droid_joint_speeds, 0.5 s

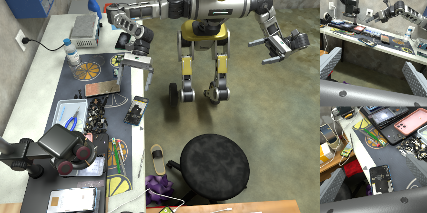R joints 95 83 -82 116 -128 68 57, 512 -433 175, 76 -27 -59, -34 -94 0, 110. L joints 18 33 5 126 -73 71 -34, 378 116 198, 21 -98 -7, -98 -21 -1, 110. Torso joints 232. Camera 1119 -350 858, -59 3 -81, 6 100 -1

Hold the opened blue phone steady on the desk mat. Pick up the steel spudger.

[-0.05, 0.00, 0.04, 0.00, -0.01, 0.00, 0.00, 0.00, -0.01, 0.00, 0.00, 0.00, 0.00, 0.00, -0.01, 0.00, -0.088]
